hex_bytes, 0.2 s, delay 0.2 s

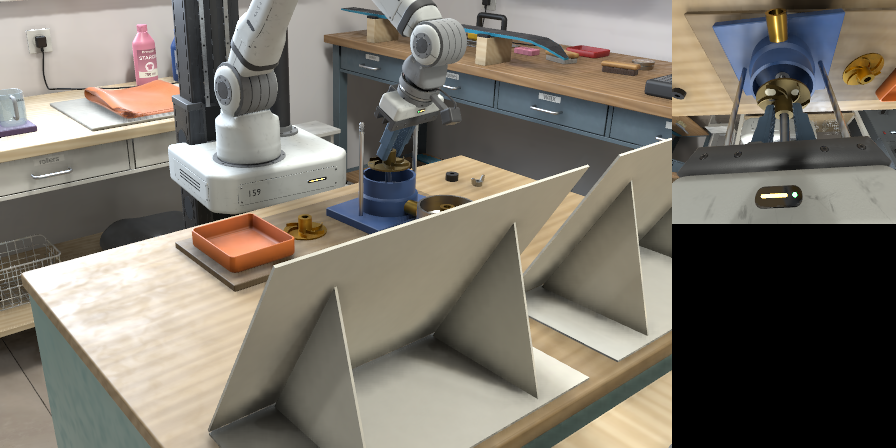R 96 396 1261, -29 90 33, -75 0 -66, 24. Camera 532, 0 39 92, 100 0 0

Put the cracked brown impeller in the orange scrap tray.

72481B648800800800E5E
